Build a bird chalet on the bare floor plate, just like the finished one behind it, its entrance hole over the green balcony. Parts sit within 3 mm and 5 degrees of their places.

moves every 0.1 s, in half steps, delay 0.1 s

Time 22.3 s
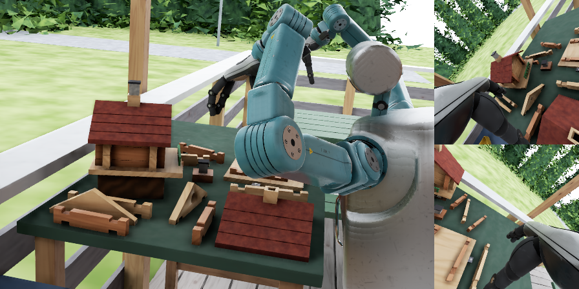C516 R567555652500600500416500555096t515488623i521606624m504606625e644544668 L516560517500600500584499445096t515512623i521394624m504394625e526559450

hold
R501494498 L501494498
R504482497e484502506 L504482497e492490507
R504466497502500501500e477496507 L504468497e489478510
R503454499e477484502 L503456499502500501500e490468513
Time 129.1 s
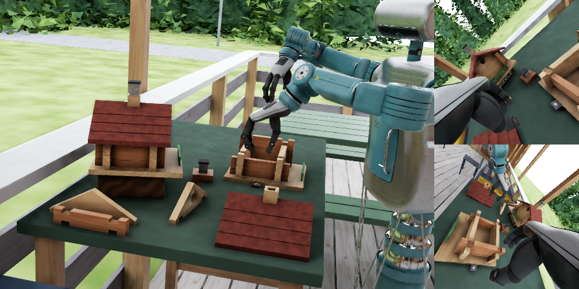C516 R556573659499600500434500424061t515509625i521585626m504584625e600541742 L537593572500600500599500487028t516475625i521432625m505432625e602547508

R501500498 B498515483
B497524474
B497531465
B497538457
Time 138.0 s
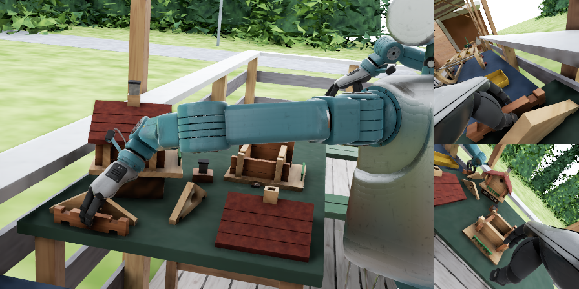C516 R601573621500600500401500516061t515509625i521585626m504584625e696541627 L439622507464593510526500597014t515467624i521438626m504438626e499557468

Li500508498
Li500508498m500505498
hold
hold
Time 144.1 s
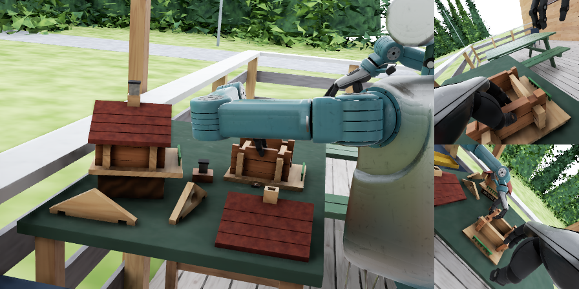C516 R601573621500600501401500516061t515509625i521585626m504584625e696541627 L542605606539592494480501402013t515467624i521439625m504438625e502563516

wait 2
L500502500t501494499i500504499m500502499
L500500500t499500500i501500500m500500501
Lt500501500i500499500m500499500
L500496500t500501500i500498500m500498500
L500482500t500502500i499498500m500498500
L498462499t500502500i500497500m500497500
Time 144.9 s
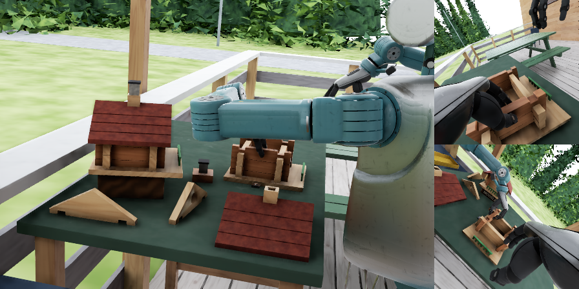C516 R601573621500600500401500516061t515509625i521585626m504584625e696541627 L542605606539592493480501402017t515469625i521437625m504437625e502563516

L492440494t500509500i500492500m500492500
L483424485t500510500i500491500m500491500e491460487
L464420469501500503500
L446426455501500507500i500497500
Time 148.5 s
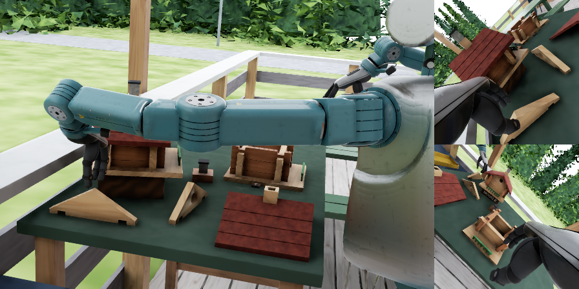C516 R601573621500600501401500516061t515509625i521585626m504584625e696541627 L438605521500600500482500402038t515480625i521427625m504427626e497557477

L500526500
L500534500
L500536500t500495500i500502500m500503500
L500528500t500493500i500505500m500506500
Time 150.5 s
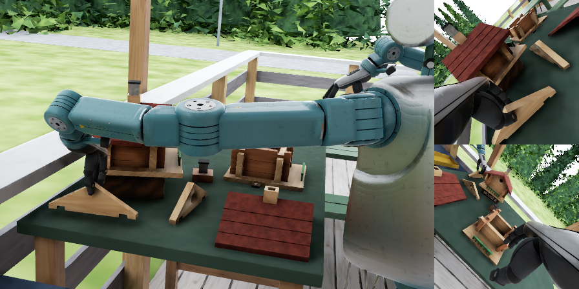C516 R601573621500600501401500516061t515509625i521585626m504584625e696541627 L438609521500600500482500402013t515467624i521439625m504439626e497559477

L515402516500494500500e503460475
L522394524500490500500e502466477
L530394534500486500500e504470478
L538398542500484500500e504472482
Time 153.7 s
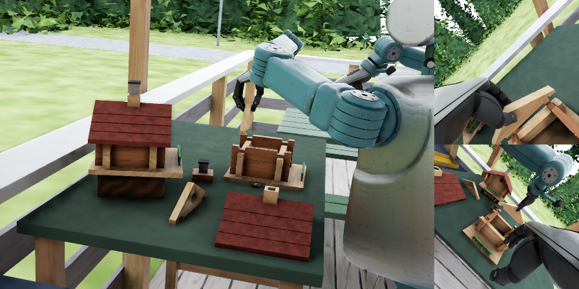C516 R601573621500600501401500516061t515509625i521585626m504584625e696541627 L531579628502600500598498478013t515467625i521439625m504439626e535537552

L500534500
L498520499
L500510500
L500504500500498500500t499487496
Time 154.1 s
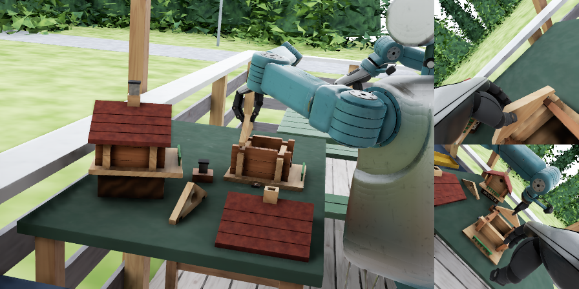C516 R601573621500600501401500516061t515509625i521585626m504584625e696541627 L531586628502600500597498478013t515467625i521439625m504439626e534541552

hold
hold
hold
L502500501497502501500
L502502501497504501500
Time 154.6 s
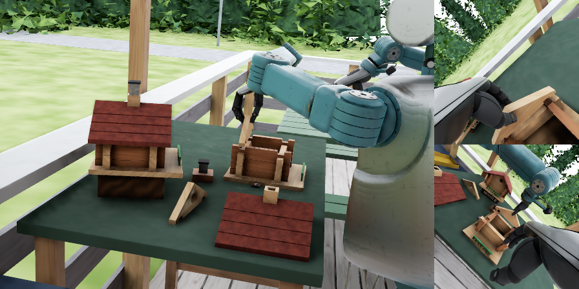C516 R601573621500600500401500516061t515509625i521585626m504584625e696541627 L531586629502600500598498479013t514467625i521439625m504439626e534541552

L503504499497504501500
L501506498497504501500
L502508501
L500510500
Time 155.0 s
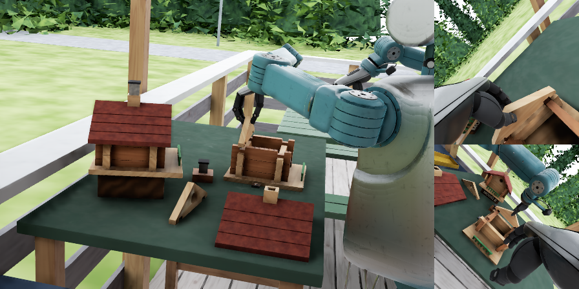C516 R601573621500600501401500516061t515509625i521585626m504584625e696541627 L531587628501600498597498476013t514467625i521439625m504439626e535542552

L500510500
L500510500
L500510500
L500510500
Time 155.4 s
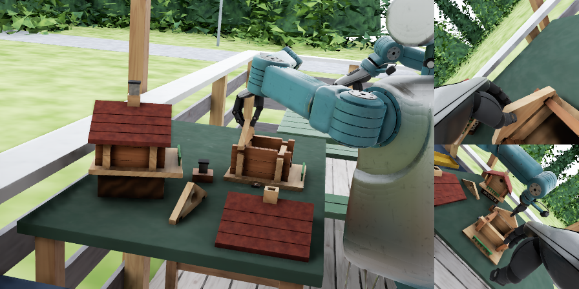C516 R601573621500600501401500516061t515509625i521585626m504584625e696541627 L531589628501600498597498476013t514467625i521439625m504439626e535543552

L500510500
L500510500
L500510500
L500510500
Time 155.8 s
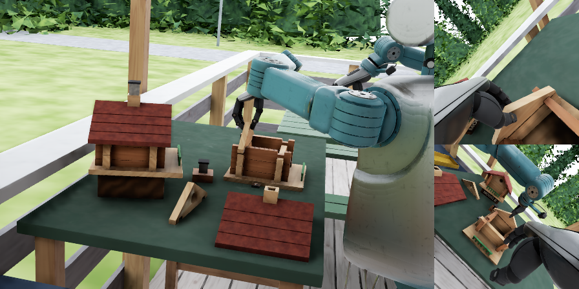C516 R601573621500600501401500516061t515509625i521585626m504584625e696541627 L531592628501600498597498475013t514467625i521439625m504439626e534544553

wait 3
Lt500493498i500504499m500503499
L500502500t500499500i500500501m500500501
L500500500t500501500i500499500m500499500
L500496500t500501500i500498500m500498500
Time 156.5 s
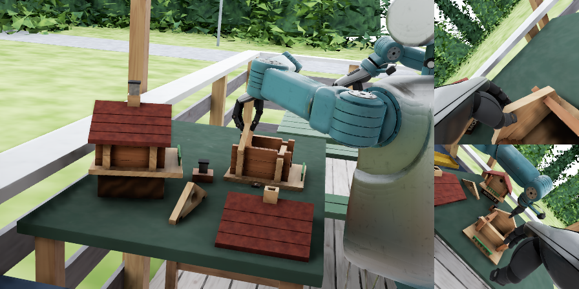C516 R601573621500600501401500516061t515509625i521585626m504584625e696541627 L531592628501600498597498475015t514468625i521438626m504438627e534545553

L500486500t500502499i500498499m500498499
L500470500t500502500i500497500m500497500
L500454500t500508500i500492500m500493500
L500446500t500510499i500489500m500490499
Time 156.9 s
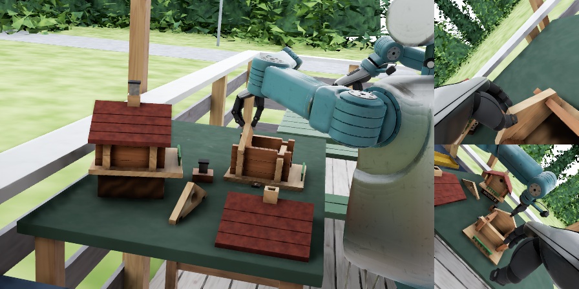C516 R601573621500600501401500516061t515509625i521585626m504584625e696541627 L531588628501600498597498475020t514471625i521435625m504435626e535543553

L500448500t501508499i500493500
L500458500
L500470500m500499500e508480502
L500482500e506482501
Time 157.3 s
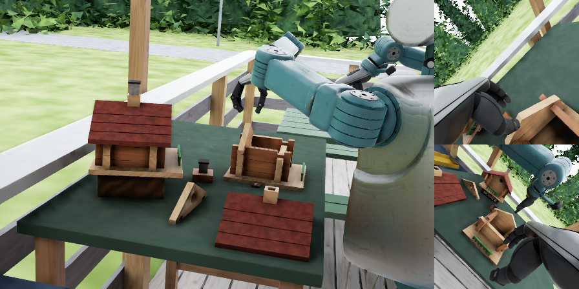C516 R601573621500600501401500516061t515509625i521585626m504584625e696541627 L531578628502600498597498475038t515479624i521426625m504426625e536538553

hold
L500498500
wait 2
B500499501
B497491503
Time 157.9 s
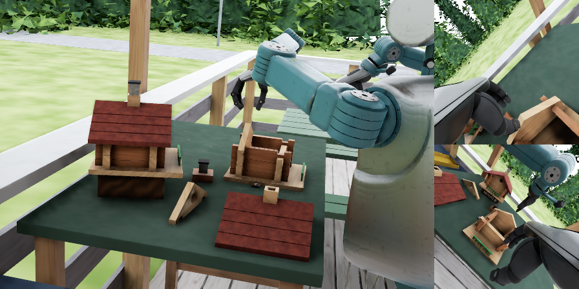C516 R601573621500600501401500516061t515509625i521585626m504584625e696541627 L531576629501600498597498475038t515480624i521426625m504426625e537536552

B492478508
B487465514
B483455518
B482451519
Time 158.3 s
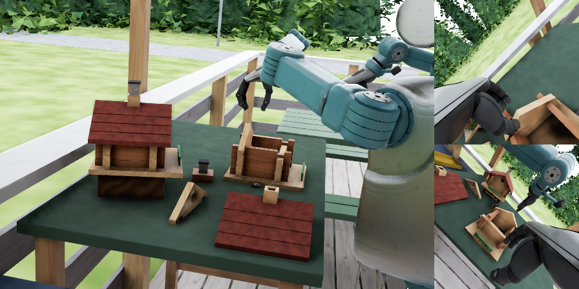C516 R607573623500600501401500513061t515509625i521585626m504584625e701541632 L537576628502600498598498478038t515480624i521426625m504426625e545536553

B483453519
B486460516
B489471512
B494485506
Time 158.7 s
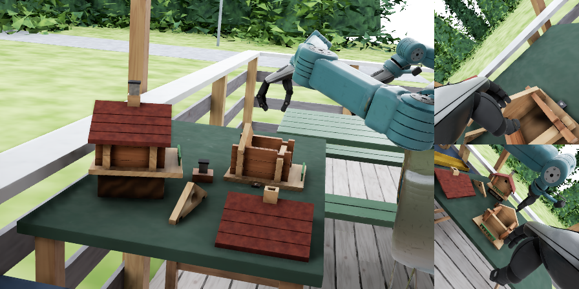C516 R623573628500600500400500508061t515509625i521585626m504584625e715541641 L552576629501600498599498483038t515480624i521426625m504426625e563536554

hold
hold
hold
hold
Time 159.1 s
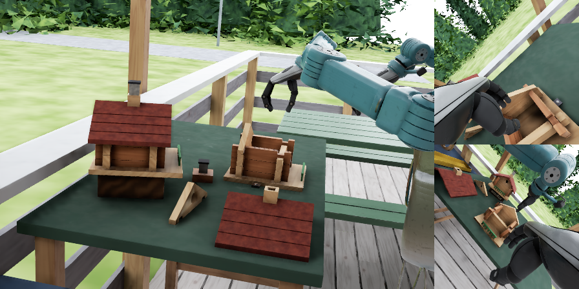C516 R625573629500600500400500507061t515509625i521585626m504584625e718541643 L554576629502600498599498485038t515480624i521426625m504427625e567536554

hold
hold
L500498500i500501500
L502484501t500496500i500505500m500505500
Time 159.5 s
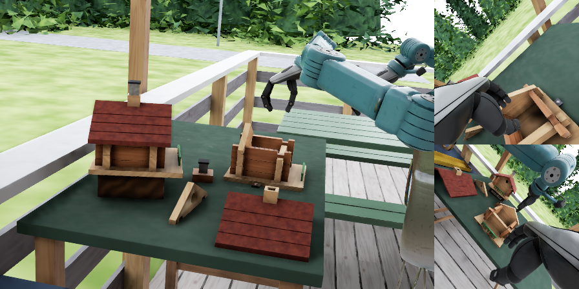C516 R625573629500600500400500507061t515509625i521585626m504584625e718541643 L554576629502600498599498485038t515480624i521426625m504427625e567536554

L502470496503502499500
L506464478510504498500t500496500
L505468456517508497500i500502500m500501500
L498492430520508496500t500494499i500505499m500502499
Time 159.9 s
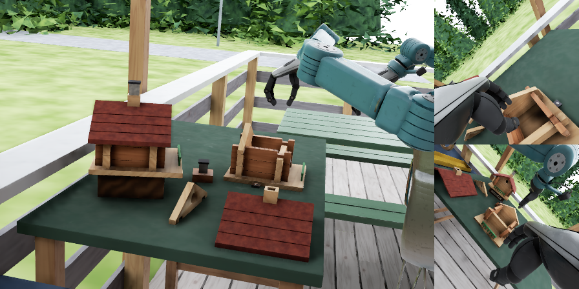C516 R625573629500600500400500507061t515509625i521585626m504584625e718541643 L555570627502600503598498482029t515476624i521431625m504431625e564533551

L487518412520508496500t500501500i500501500m501500500
L477532405517508497500t500497500i500502500m500502500e413522394
L470534404515508496500t500502501i500498501m500500501
L466536404511506496500i500498500
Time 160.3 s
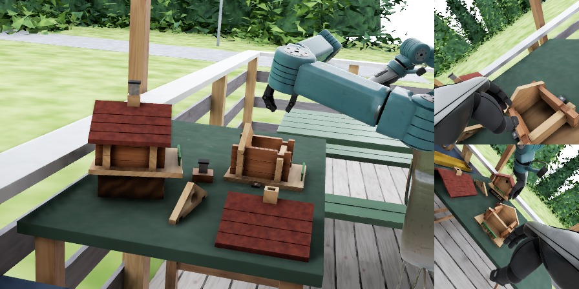C516 R625573629500600500400500506061t515509625i521585626m504584625e718541643 L552573608504598518597500476025t515473624i521434625m504432625e545536531

L461536404509504495500m500499500
L457534409509504495500
L454534410508504497500e472530376
L452534411508504497500e487522374
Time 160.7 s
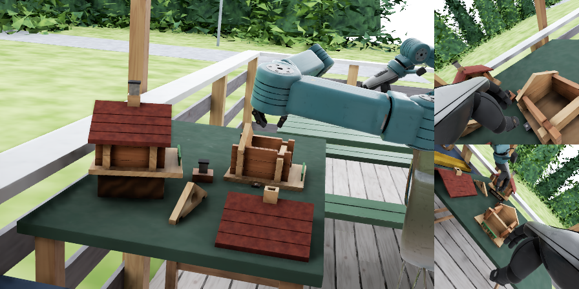C516 R625573629500600500400500507061t515509625i521585626m504584625e718541643 L544580588508596525596500472028t515475625i521432625m504432625e534543507

L448532413506504496500
L445532416505504498500
L442532417505504498500
L438530422505502498500
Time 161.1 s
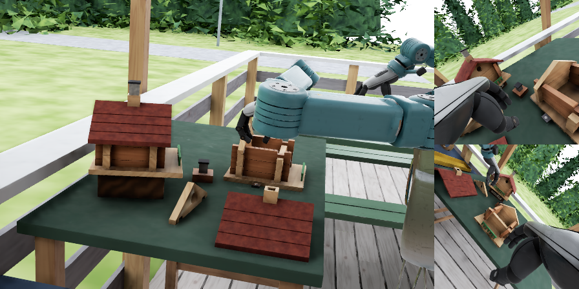C516 R625573629500600500400500507061t515509625i521585626m504584625e718541643 L532588570510595530595500469028t515475625i521432625m504432625e533549479

L434528424505502498500
L430528429
L425528434503502499500
L420528440503502499500
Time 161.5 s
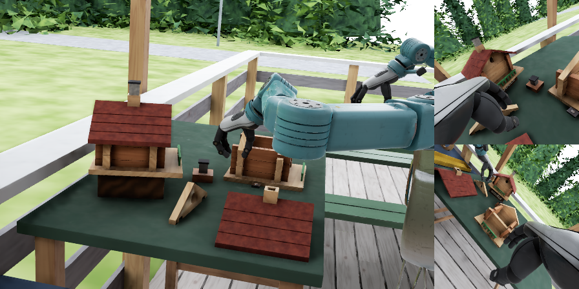C516 R625573629500600500400500507061t515509625i521585626m504584625e718541643 L518594554512594533595500468028t515475625i521432625m504432625e540552458

L416526449503500499500
L417526465503500499500
L425524480
L444524493
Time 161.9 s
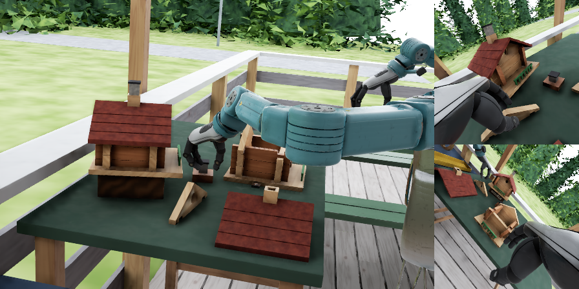C516 R625573629500600500400500507061t515509625i521585626m504584625e718541643 L500600544513593535594499467028t515475625i521432625m504432625e544552450

L460526501
L479524503
L495518502
hold
